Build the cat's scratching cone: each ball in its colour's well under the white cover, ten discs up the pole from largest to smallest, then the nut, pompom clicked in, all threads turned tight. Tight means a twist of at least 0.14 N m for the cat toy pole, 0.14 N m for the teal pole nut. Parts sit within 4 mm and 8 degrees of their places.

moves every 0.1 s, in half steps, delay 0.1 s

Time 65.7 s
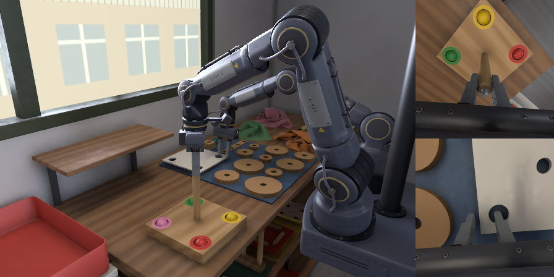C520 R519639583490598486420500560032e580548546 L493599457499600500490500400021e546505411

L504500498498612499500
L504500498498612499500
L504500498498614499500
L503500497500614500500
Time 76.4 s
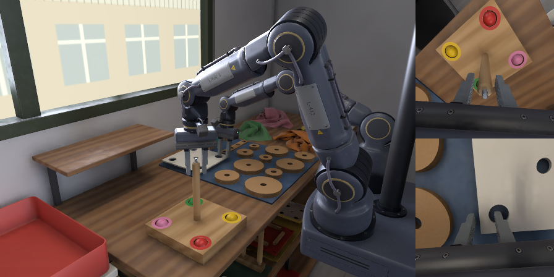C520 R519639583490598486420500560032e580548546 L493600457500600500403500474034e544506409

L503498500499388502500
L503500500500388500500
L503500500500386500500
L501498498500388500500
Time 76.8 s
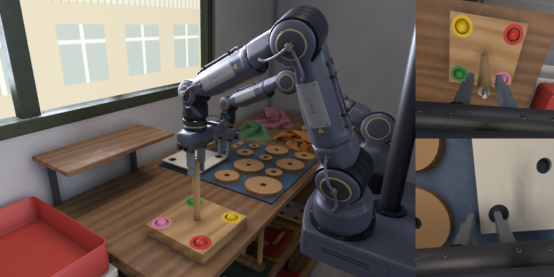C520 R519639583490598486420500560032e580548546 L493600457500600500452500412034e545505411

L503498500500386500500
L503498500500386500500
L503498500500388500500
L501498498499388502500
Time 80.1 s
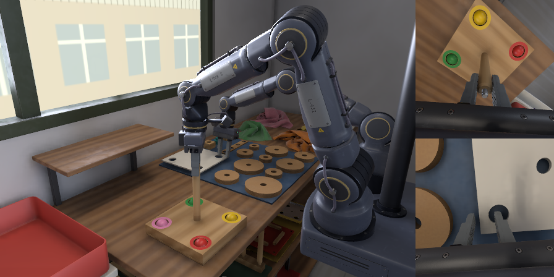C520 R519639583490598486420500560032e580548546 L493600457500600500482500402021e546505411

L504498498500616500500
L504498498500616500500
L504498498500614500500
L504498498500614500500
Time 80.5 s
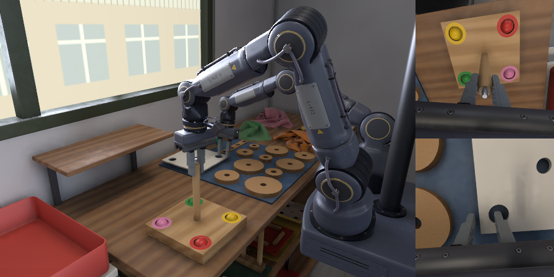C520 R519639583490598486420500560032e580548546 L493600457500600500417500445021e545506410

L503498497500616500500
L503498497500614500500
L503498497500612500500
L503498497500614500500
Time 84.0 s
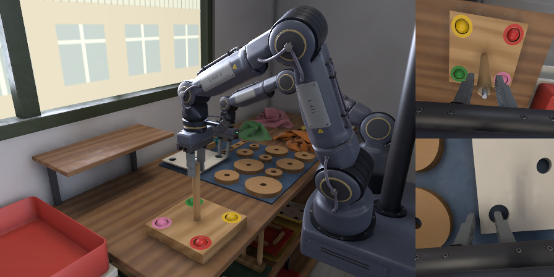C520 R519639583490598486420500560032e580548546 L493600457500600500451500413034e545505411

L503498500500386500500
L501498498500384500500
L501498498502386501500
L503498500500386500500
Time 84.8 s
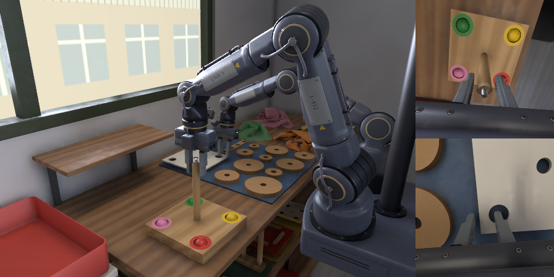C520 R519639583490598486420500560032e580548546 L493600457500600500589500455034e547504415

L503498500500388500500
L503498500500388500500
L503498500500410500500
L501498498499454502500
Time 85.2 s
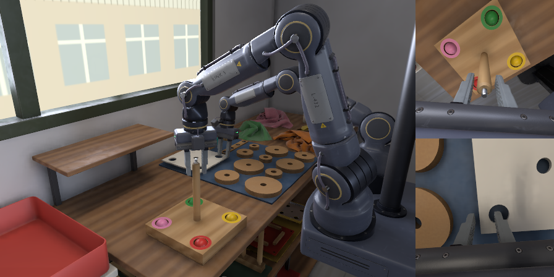C520 R519639583490598486420500560032e580548546 L493600457501600500595499531034e549503417

hold
hold
L503498500502502501482
hold
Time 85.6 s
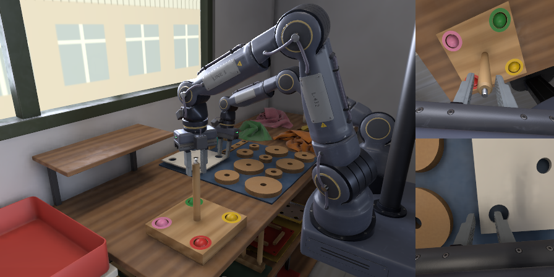C520 R519639583490598486420500560032e580548546 L493600457500600499591500542034e549503418

hold
hold
hold
hold
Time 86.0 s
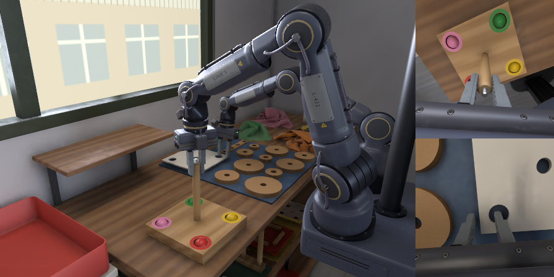C520 R519639583490598486420500560032e580548546 L493600457500600500591500542021e549503418

hold
L503500500500500500494
L503500500500524500500
L503500500498566499500
L503500500498600499500
L503500500500612500500
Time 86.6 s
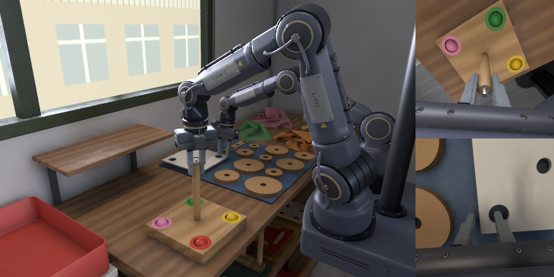C520 R519639583490598486420500560032e580548546 L493600457500600500597500523021e549503417

L503500500500612500500
L503500500500614500500
L503500500500614500500
L503500500500614500500
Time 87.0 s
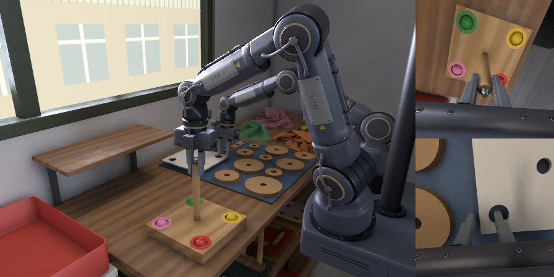C520 R519639583490598486420500560032e580548546 L493600457500600500585500447021e548504415

L503500500498614499500
L504500498498614499500
L504500498500614500500
L504500498500614500500
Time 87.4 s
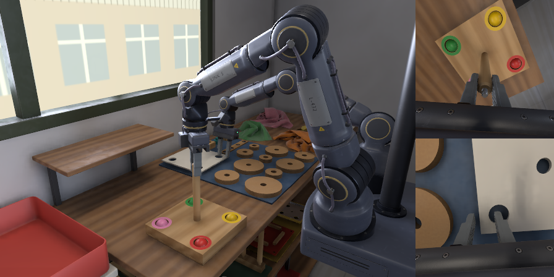C520 R519639583490598486420500560032e580548546 L492600457500600500521500402021e546504413

L504500498498614499500
L504500498498612499500
L504500498498612499500
L504500498500612500500
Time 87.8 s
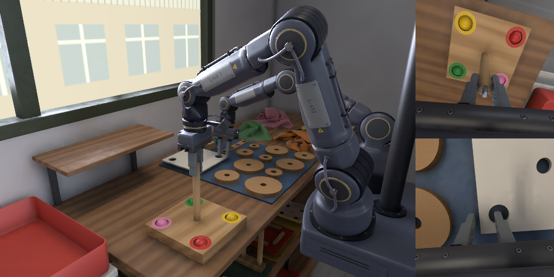C520 R519639583490598486420500560032e580548546 L492600457500600500444500417021e545505411

L504500498500612500500
L503500497500616500500
L503500497500614500500
L503500497500614500500
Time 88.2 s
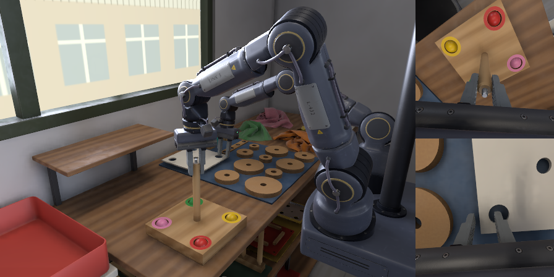C520 R519639583490598486420500560032e580548546 L493600457500600500402500481021e544506409

L503500497500610500500
L503500497500614500500
L503500497500616500500
L503500497500614500500
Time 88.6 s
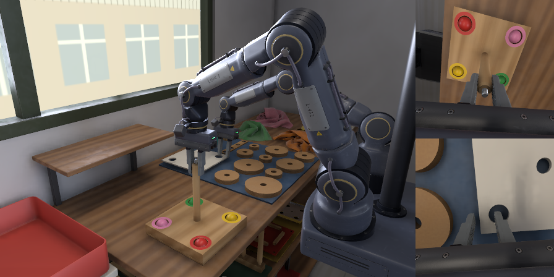C520 R519639583490598486420500560032e580548546 L493600457500600500419500558021e543507407

L501500498500612500500
L501500498500612500500
L501500498500588500500
L501500498500548500500
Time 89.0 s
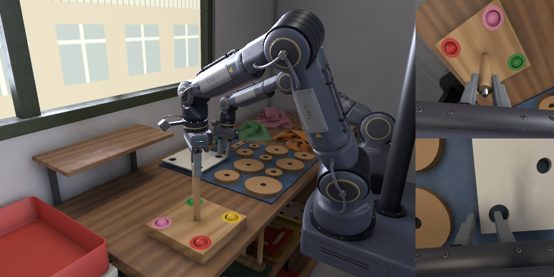C520 R519639583490598486420500560032e580548546 L493600457500600500485500599021e542508406

hold
hold
hold
L501500498500498500513
hold
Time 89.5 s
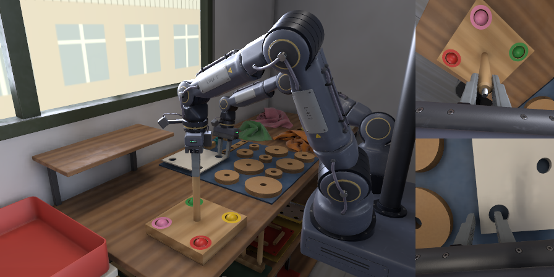C520 R519639583490598486420500560032e580548546 L493600457500600500506500600021e542508405

hold
hold
hold
L503498500
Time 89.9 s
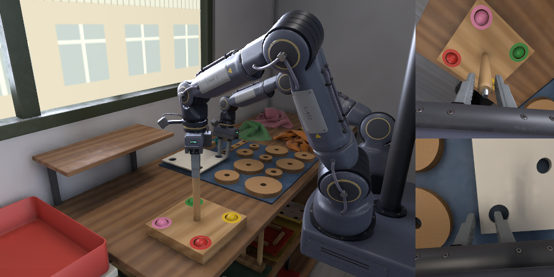C520 R519639583490598486420500560032e580548546 L493600457500600500505500600034e541508405

L503498500500478500500
L503498500500434500500
L503498500500402500500
L503498500499388502500
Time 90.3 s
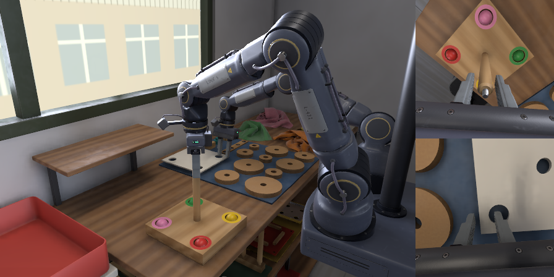C520 R519639583490598486420500560032e580548546 L493600457500600500486500599034e542508406

L501498498499386502500
L501498498500388500500
L501498498500386500500
L502498501500388500500
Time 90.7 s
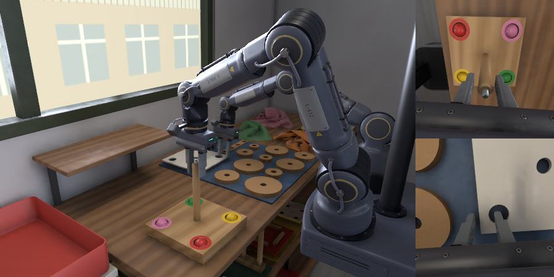C520 R519639583490598486420500560032e580548546 L493600457500600500419500559034e543507407

L502498501500386500500
L503500500500386500500
L503500500500388500500
L503498500500386500500
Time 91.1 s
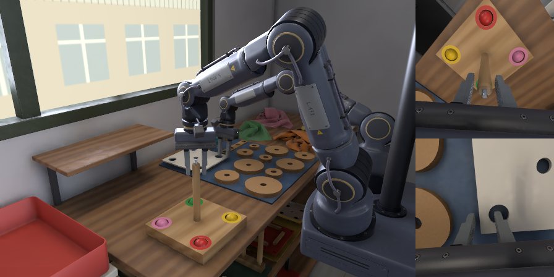C520 R519639583490598486420500560032e580548546 L493600457500600500401500484034e544506409

L501498498500386500500e499500504
L501498498500386500500
L503498497500386500500
L503498500500388500500
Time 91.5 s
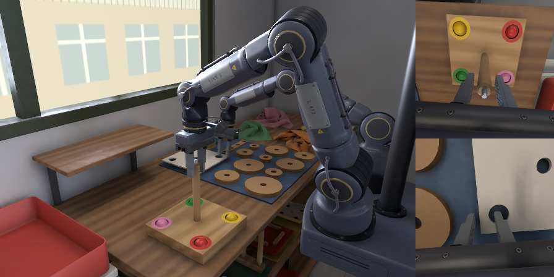C520 R519639583490598486420500560032e580548546 L493600457500600500444500417034e545505410

L503498500500388500500
L503500500500386500500
L503498500500386500500
L503498500500386500500
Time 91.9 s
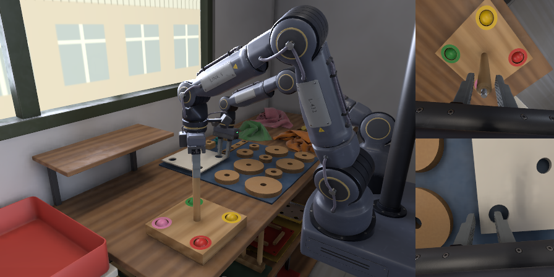C520 R519639583490598486420500560032e580548546 L493600457500600500519500402034e546505412

L500498500499386502500
L501500498499386502500
L503500500500384500500
L503498500500386500500
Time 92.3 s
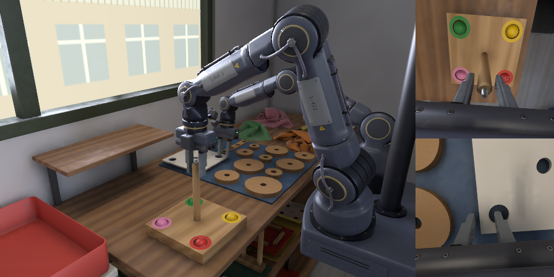C520 R519639583490598486420500560032e580548546 L493600457500600500584500445034e547504414

L503498500500386500500
L503498500500386500500
L501498498500410500500
L501498498500454500500
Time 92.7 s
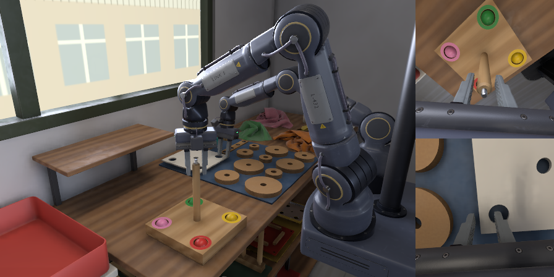C520 R519639583490598486420500560032e580548546 L493600457501600500597500523034e548503417

hold
hold
L503498500500502503494
hold
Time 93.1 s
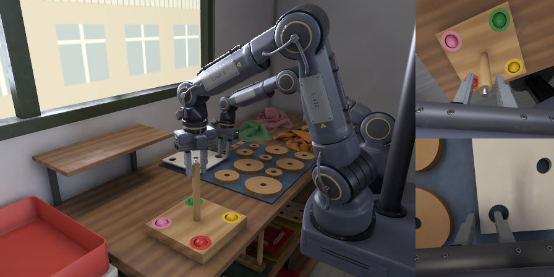C520 R519639583490598486420500560032e580548546 L493600457501600500591499542034e549503417

L503498500500500500500
hold
L501500498500500500494
hold
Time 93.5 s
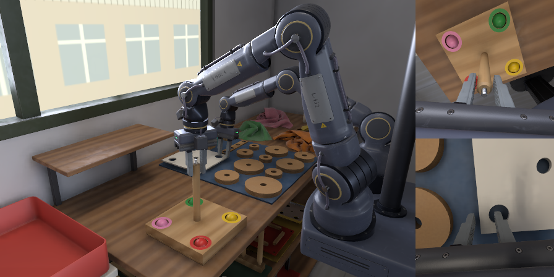C520 R519639583490598486420500560032e580548546 L493600457500600500591500542028e549503417

L503498500500500500494
hold
L503498500500500500494
hold
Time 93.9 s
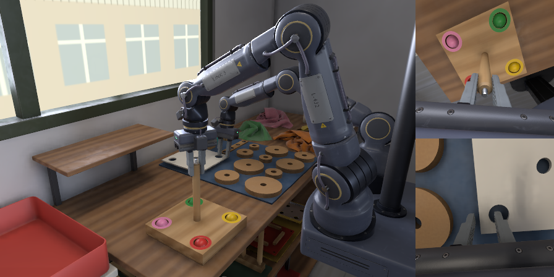C520 R519639583490598486420500560032e580548546 L493600457500600500591500542021e549503417

L503498500500524500500
L503498500500568500500
L503498500500604500500
L503498500500614500500
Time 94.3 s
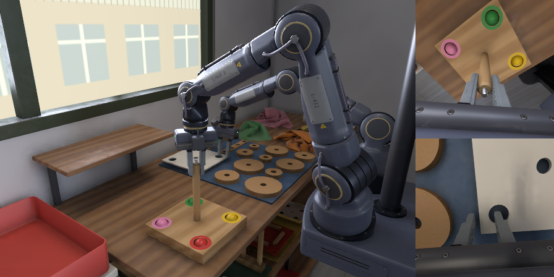C520 R519639583490598486420500560032e580548546 L493600457500600500599500514021e549503417

L503498500500618500500
L503498500500618500500
L503498500500616500500
L503498500500618500500
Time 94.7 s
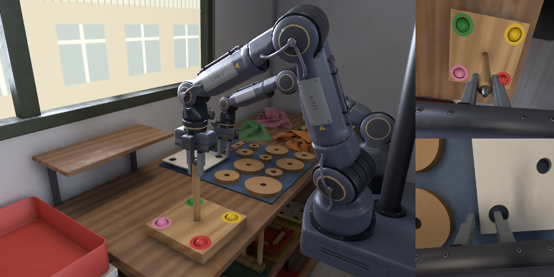C520 R519639583490598486420500560032e580548546 L492600457500600500577500436021e547504414

L503498500500616500500
L504498498500618500500
L504498498500616500500
L504498498498616499500
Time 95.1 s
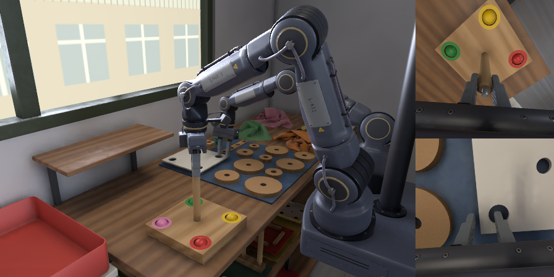C520 R519639583490598486420500560032e580548546 L492600457500600500505500400021e546505412

L504498498498616499500
L504498498500616500500
L504498498500616500500
L504500498500616500500
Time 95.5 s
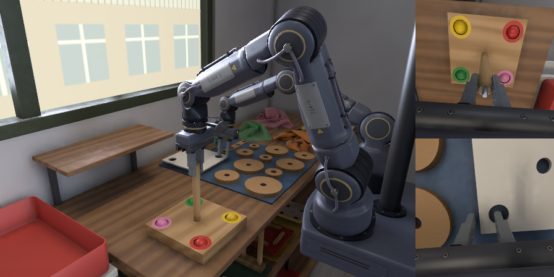C520 R519639583490598486420500560032e580548546 L492600457500600500430500428021e545505410

L504500498500616500500
L503500497500618500500
L503500497500618500500
L503500497500616500500
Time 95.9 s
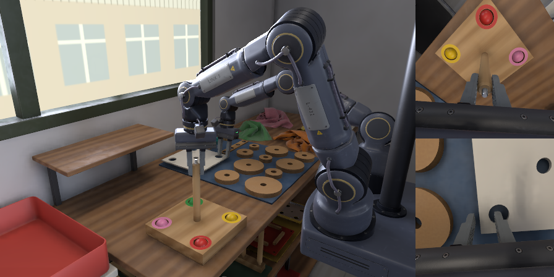C520 R519639583490598486420500560032e580548546 L493600457500600500400500502021e544506409

L503500497500604500500
L503498497500580500500
L503498497500562500500
L503498500500556500500
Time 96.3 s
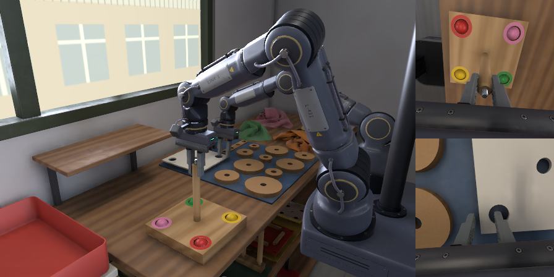C520 R519639583490598486420500560032e580548546 L493600457500600500422500563021e543507407

L503498500500556500500
L503498500500556500500
L503498500500544500500
hold
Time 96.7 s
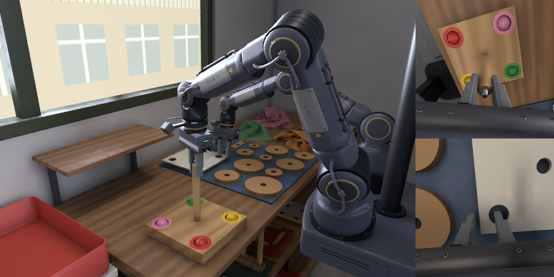C520 R519639583490598486420500560032e580548546 L493600457500600500451500587022e542507406

L501498498500508500500
hold
hold
L501498498500516500490
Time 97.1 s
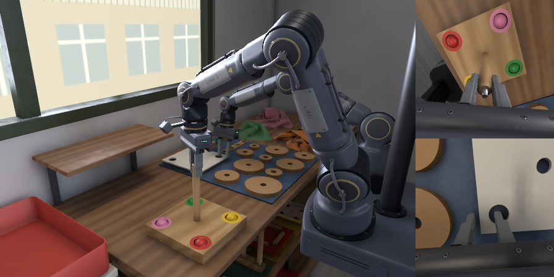C520 R519639583490598486420500560032e580548546 L493600457500600500456500590021e542507406

L501498498500532500500
L503498500500538500500
L504498498500540500500
L504498498500542500500
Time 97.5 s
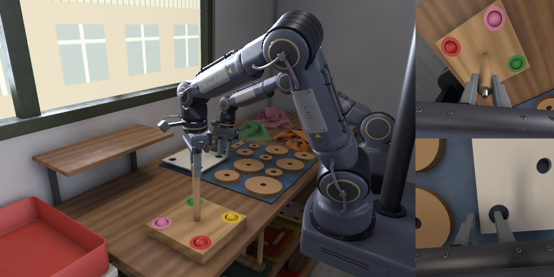C520 R519639583490598486420500560032e580548546 L493600457500600500475500597021e542508406

L504498498500540500500
L503500500500526500500
hold
hold
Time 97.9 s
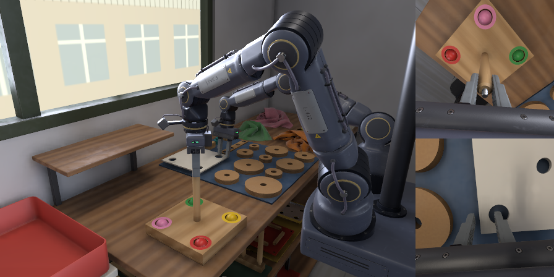C520 R519639583490598486420500560032e580548546 L493600457500600500496500600021e541508405

L501500498500502500524
hold
hold
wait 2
L503498500
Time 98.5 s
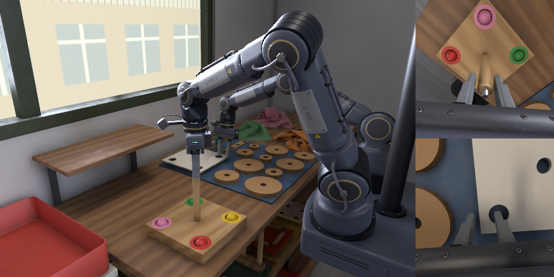C520 R519639583490598486420500560032e580548546 L493600457501600500497500600036e541508405

hold
hold
R503514500 L503472500
R503528500500502500468 L501444498
R503524500 L496424499500496503500
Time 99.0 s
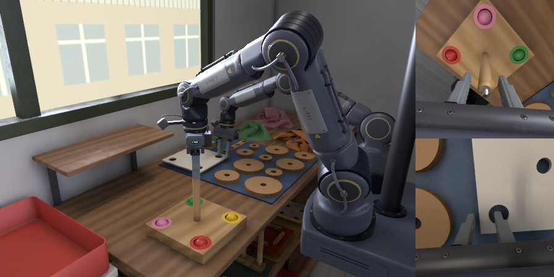C520 R519640583490598486420500560032e580548546 L493599457501600500497500600045e542508405

L488418495500492500505
L471410491500486500500
L454406486500480500500
L442410481500476500500
